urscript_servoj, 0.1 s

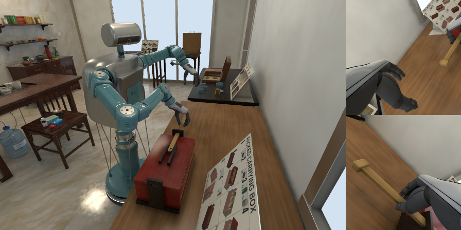R joints 76 37 -79 123 36 -92 79, 482 -117 140, 2 -2 -100, 100 1 2, 15, tips 15 35 126, 22 65 127, 4 65 127. L joints 116 59 -94 128 73 -72 58, 470 194 275, 0 0 -100, -97 25 0, 68, tips 15 -5 124, 21 -88 125, 4 -88 126. Torso joints 279. Base. Camera 697 -975 664, -26 84 -47, 96 28 -3
servoj([1.3343, 0.6491, -1.3722, 2.1490, 0.6309, -1.6103, 1.3703]) # right
rq_move(215) # right
set_thumb([0.015, 0.035, 0.126]) # right
set_index([0.022, 0.065, 0.127]) # right
set_middle([0.004, 0.065, 0.127]) # right
servoj([2.0184, 1.0303, -1.6381, 2.2266, 1.2727, -1.2541, 1.0150]) # left
rq_move(73) # left
set_thumb([0.015, -0.005, 0.124]) # left
set_index([0.021, -0.088, 0.125]) # left
set_middle([0.004, -0.088, 0.126]) # left
set_torso([0.279])
set_base([0.000, 0.000, 0.0000])

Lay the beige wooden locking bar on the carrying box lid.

servoj([1.3150, 0.7822, -1.3448, 2.1956, 0.6508, -1.5456, 1.3151]) # right
rq_move(254) # right
set_thumb([0.014, 0.049, 0.121]) # right
set_index([0.022, 0.059, 0.126]) # right
set_middle([0.005, 0.057, 0.124]) # right
servoj([2.0190, 1.0300, -1.6380, 2.2273, 1.2727, -1.2554, 1.0156]) # left
rq_move(72) # left
set_thumb([0.015, -0.005, 0.125]) # left
set_middle([0.004, -0.089, 0.126]) # left
